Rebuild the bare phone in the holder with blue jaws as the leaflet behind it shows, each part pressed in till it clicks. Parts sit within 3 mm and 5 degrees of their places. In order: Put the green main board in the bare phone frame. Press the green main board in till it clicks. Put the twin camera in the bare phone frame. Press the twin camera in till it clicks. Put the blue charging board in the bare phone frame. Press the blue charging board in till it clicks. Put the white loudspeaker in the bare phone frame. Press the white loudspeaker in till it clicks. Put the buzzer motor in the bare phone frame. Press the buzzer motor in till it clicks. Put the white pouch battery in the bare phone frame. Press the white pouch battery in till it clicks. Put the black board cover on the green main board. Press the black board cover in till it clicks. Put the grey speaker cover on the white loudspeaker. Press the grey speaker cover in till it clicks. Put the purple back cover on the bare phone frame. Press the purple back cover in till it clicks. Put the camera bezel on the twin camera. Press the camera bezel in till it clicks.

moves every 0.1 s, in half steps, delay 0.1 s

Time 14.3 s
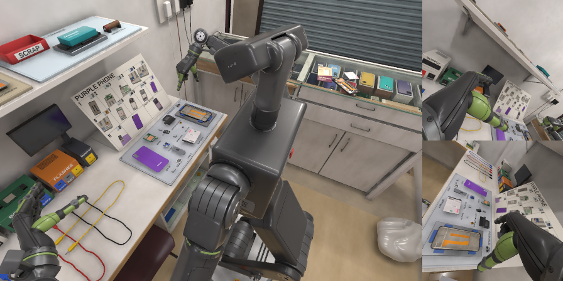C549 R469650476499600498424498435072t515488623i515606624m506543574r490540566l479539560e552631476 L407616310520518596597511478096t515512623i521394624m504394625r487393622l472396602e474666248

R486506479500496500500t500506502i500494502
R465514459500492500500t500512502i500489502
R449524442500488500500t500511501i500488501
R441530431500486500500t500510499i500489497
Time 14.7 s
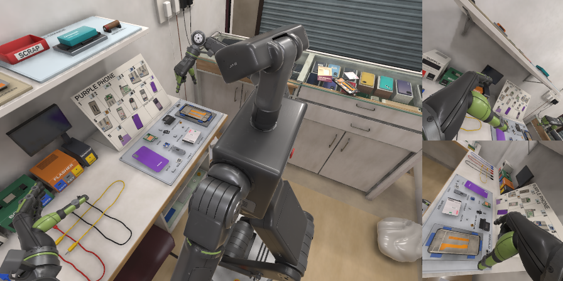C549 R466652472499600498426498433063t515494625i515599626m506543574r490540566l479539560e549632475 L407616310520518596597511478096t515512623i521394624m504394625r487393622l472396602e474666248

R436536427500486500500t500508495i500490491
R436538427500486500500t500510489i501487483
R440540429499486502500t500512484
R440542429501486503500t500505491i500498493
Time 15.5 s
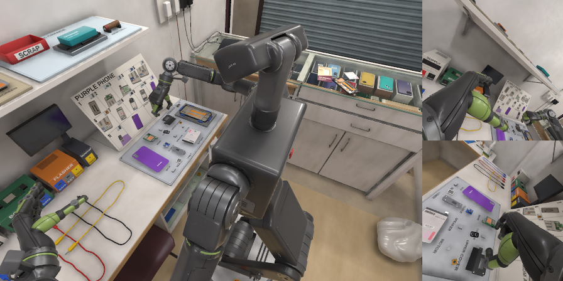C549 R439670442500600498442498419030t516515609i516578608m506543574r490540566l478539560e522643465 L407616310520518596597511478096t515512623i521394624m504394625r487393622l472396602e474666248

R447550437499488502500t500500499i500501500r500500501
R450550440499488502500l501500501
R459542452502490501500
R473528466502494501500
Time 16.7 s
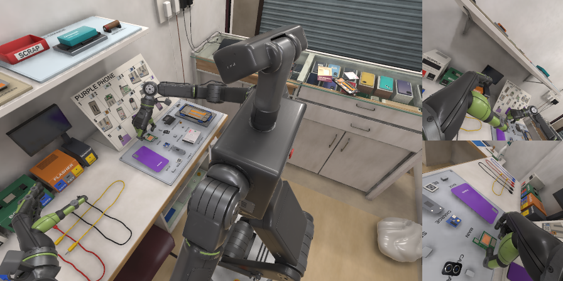C549 R422685423499600498453498412030t516516607i516578608m506543574r490540566l479539560e504647451 L407616310520518596597511478096t515512623i521394624m504394625r487393622l472396602e473666248

R511528501
R506524501
R502512501
R503504499
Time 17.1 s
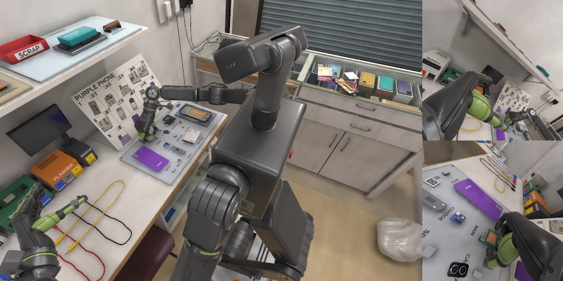C549 R423690423499600499452498412030t516516607i516578608m506543574r490540566l479539560e507650451 L407616310520518596597511478096t515512623i521394624m504394625r487393622l472396602e473666248

hold
hold
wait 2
Rt501504499i501495500
R502498501
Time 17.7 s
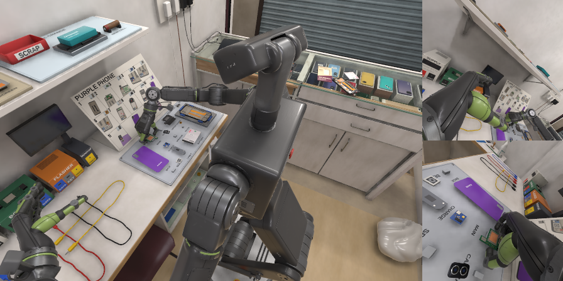C549 R423692423499600499452498412030t516516607i516578608m506543574r490540566l479539560e507651451 L407616310520518596597511478096t515512623i521394624m504394625r487393622l472396602e473666248

Rt501504499i501495500
Rt500504500i500496500
Rt499500500i500499500l500500499
Rt500502499i500497498m500500498r500500498l500500498
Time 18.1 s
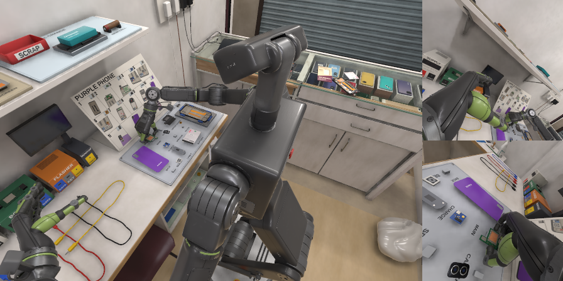C549 R423692423499600499452498412023t517520607i517573608m506543574r490540566l479539560e507651451 L407616310520518596597511478096t515512623i521394624m504394625r487393622l472396602e473666248

Rm500500497r500500497l500500497
Ri500497499m500500497r500500497
Rt500503500i500496500m500500497r500500497l500500497
Rm500500497r500500497
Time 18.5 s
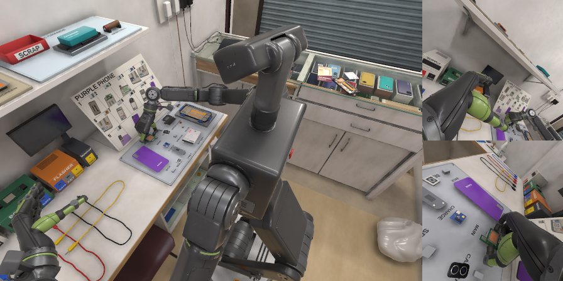C549 R423692423499600499452498412023t517520606i517572607m506543571r490540563l479539557e507651451 L407616310520518596597511478096t515512623i521394624m504394625r487393622l472396602e473666248

Rt500503499m500500497l500501498
hold
R502496501m500501498r499501499l500501499
R502492501
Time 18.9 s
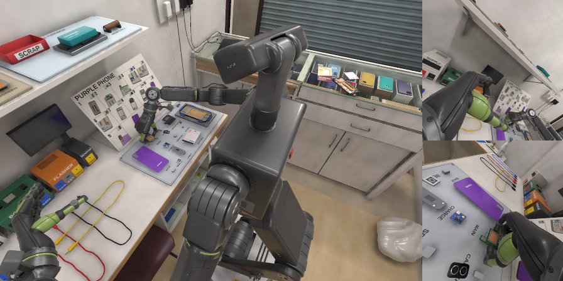C549 R423692423499600499452498412022t516521606i517572608m506543568r490540560l479540555e507651451 L407616310520518596597511478096t515512623i521394624m504394625r487393622l472396602e473666248

R502486501
R504480502
R504478502t500503500i501495499r500501499
R504478502i501495498
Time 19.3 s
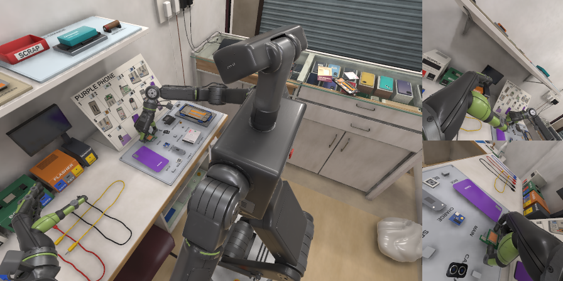C549 R423689423499600499452498412022t517521606i517572608m506544566r490541560l478540554e506650451 L407616310520518596597511478096t515512623i521394624m504394625r487393622l472396602e473666248

R502482501
hold
R503496499
hold
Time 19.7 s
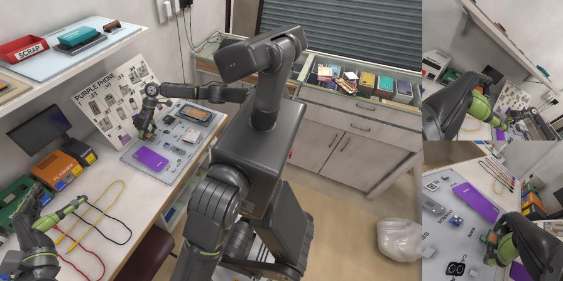C549 R423686423499600499452498412022t517521607i517572608m506544566r490542559l478540554e506649452 L407616310520518596597511478096t515512623i521394624m504394625r487393622l472396602e473666248

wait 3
R504498502
hold
R504498502
hold
hold
R519492521502518501500
R534486542502538501500
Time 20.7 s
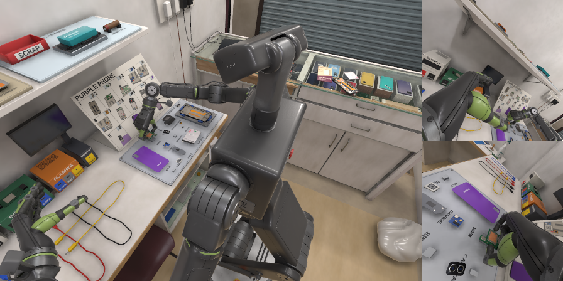C549 R423686423499600499452498412022t517521607i517572608m506544566r490542559l478540554e506649452 L407616310520518596597511478096t515512623i521394624m504394625r487393622l472396602e473666248

R550482564500552500500e584502555
R559480573500562500500
R564482578500568500500
R564488578500568500500
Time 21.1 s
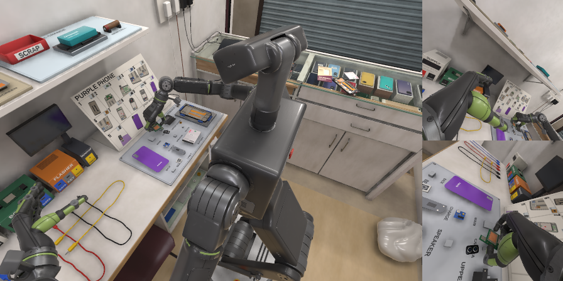C549 R433683435498600500424498435022t517521607i517572608m506544566r490542559l478540554e523649463 L407616310520518596597511478096t515512623i521394624m504394625r487393622l472396602e473666248

R564492578500568500500
R563494579500570500500
R563498579500570500500
R564502578500568500500
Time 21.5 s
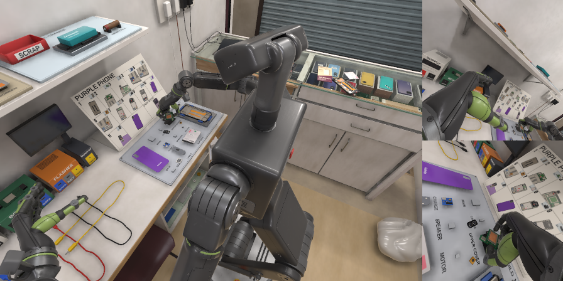C549 R446681452497600501402497481022t517521607i517572608m506544566r490542559l478540554e544648470 L407616310520518596597511478096t515512623i521394624m504394625r487393622l472396602e473666248

R563506575500566500500
R558508570501564498500
R549508559501554498500
R534506542502538501500
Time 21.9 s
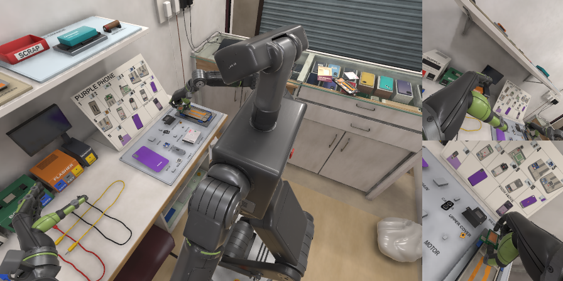C549 R459683468498600501405497530022t517521607i517572608m506544566r490542559l478540554e558645472 L407616310520518596597511478096t515512623i521394624m504394625r487393622l472396602e473666248

R519504521502520501500
R506500505
hold
hold
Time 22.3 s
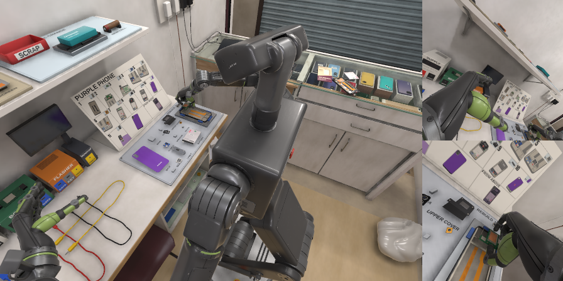C549 R463684474497600502412497547022t517521607i517572608m506544566r490542559l478540554e562644472 L407616310520518596597511478096t515512623i521394624m504394625r487393622l472396602e473666248

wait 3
R502498496
hold
hold
R502500501
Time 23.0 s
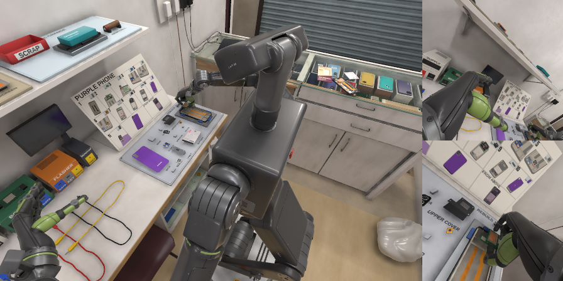C549 R463684474498600502412497547022t517521607i517572608m506544566r490542559l478540554e562644472 L407616310520518596597511478096t515512623i521394624m504394625r487393622l472396602e473666248

hold
R502502496497498501500
R502510492493496501500
R502516492492496503500
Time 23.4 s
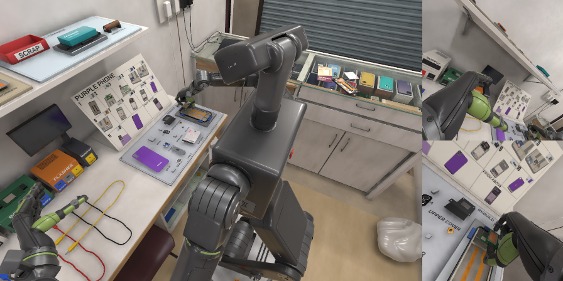C549 R463685473497600501411497546022t517521607i517572608m506544566r490542559l478540554e562644472 L407616310520518596597511478096t515512623i521394624m504394625r487393622l472396602e473666248

R501520494
R502514496
R501506498
hold
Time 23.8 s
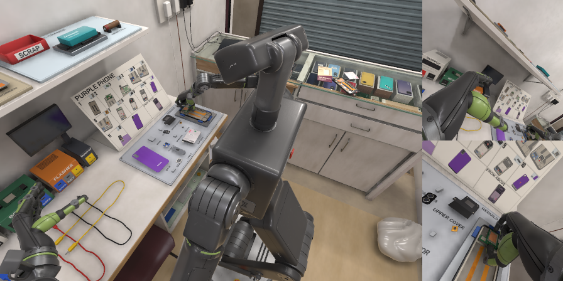C549 R463688472496600498411498545022t517521607i517572608m506544566r490542559l478540554e563645471 L407616310520518596597511478096t515512623i521394624m504394625r487393622l472396602e473666248

hold
Rt499501499i500498499
Rt500501500i500500501
Rt500498500i500502500
Rt499497500i500503500
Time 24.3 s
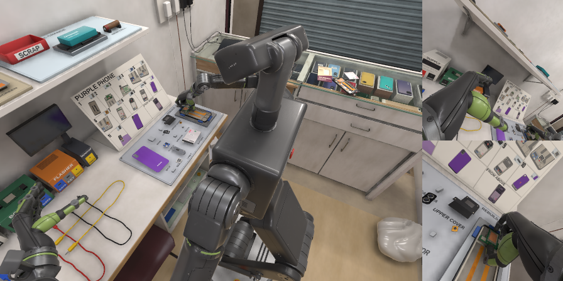C549 R463688472496600498411497545023t517521607i517572608m506544566r490542559l478540554e563645471 L407616310520518596597511478096t515512623i521394624m504394625r487393622l472396602e473666248

hold
Rt500499500
Ri499502501m500500501r500500501l500500501
Rm500499504r500499503l500500502
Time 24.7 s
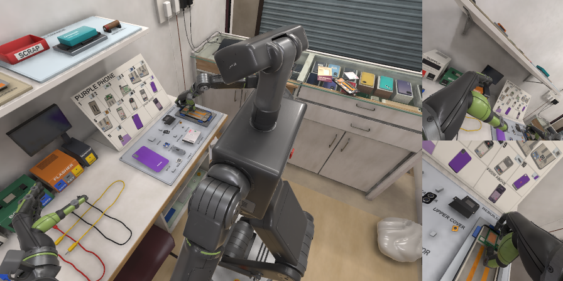C549 R463689472496600498411498545027t516518607i517574607m506544566r490542559l478540554e563645471 L407616310520518596597511478096t515512623i521394624m504394625r487393622l472396602e473666248

R503496499m500499505r500498503
R503492499r500499503l500500502
R502490501m500500502
R502486501m500500502r500500502l500500502
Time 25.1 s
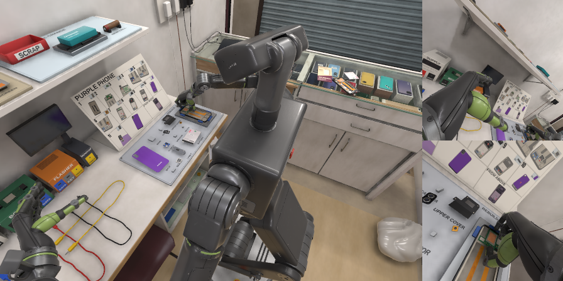C549 R463688472496600498411498545027t516518607i516575608m506543571r490540563l478540556e563645471 L407616310520518596597511478096t515512623i521394624m504394625r487393622l472396602e473666248

R502488501m500500502r500500502
Rm500500502r500500502l501500501
Rr500500502
Rl501499501
hold
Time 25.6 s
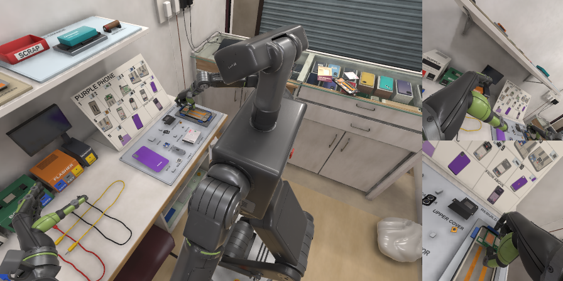C549 R463686472497600498411498545027t516518607i516575608m506543574r490540566l479540559e563645471 L407616310520518596597511478096t515512623i521394624m504394625r487393622l472396602e473666248

Rt501505500i501495500l500499501
R503500499
Rt500504500i501495500
R504500500503502499500i501495500
Ri501495500
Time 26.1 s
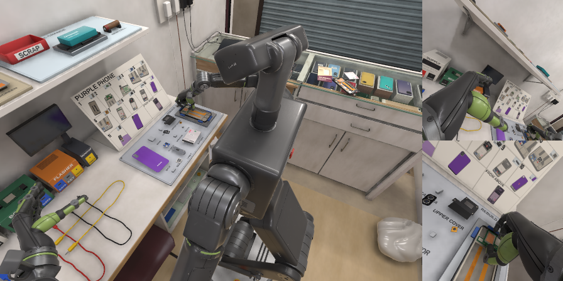C549 R463687472497600498411498545020t517522607i517570608m506543574r490540566l478539559e563645471 L407616310520518596597511478096t515512623i521394624m504394625r487393622l472396602e473666248

R503500499t499496500i500495500
R502500501502500501500i500495500
R504502502i500495500
R504500500503502499500i500495500
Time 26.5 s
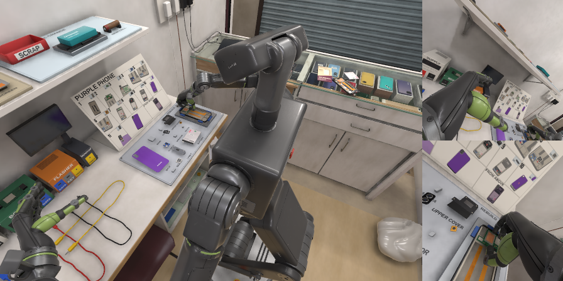C549 R463687472497600500411497545019t516520607i518564608m506543574r490540566l478539559e563645471 L407616310520518596597511478096t515512623i521394624m504394625r487393622l472396602e473666248

R504500500503502499500i500495500
Ri501494500
R502500501502500501500i501494500
R502504501i501494500
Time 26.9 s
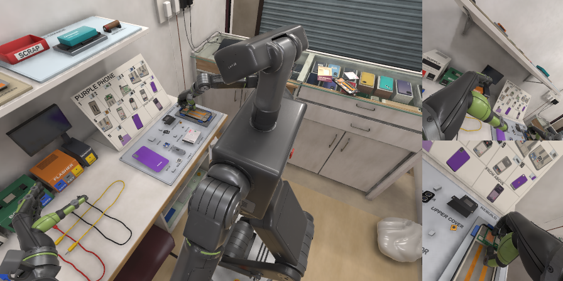C549 R464687473497600501411497546016t516519607i518557608m506543574r490540566l478539559e563645471 L407616310520518596597511478096t515512623i521394624m504394625r487393622l472396602e473666248

R503510499i500497499
R503514499t501504499i500498498r500500499
R504516500t501507498i501496497m500500497r500500497l501500498
R504520500501502498500t501507499i501495498
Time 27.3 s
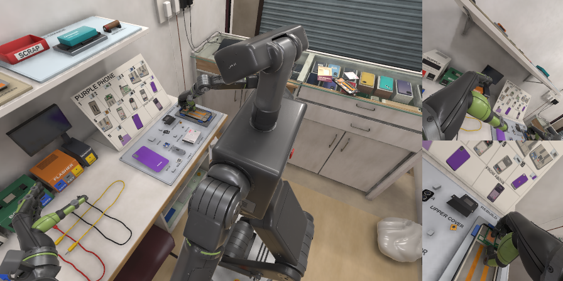C549 R464689473496600502411496546012t516521606i519553606m506543574r490540566l478539559e563646471 L407616310520518596597511478096t515512623i521394624m504394625r487393622l472396602e473666248

R503524499t501505499m500500497r500500497l501501497
R499528502t500504500i500497500m500500497r500500497
R496530503i500499501m500500497r500500497l501500498
Rm500500497r500500497l500500498
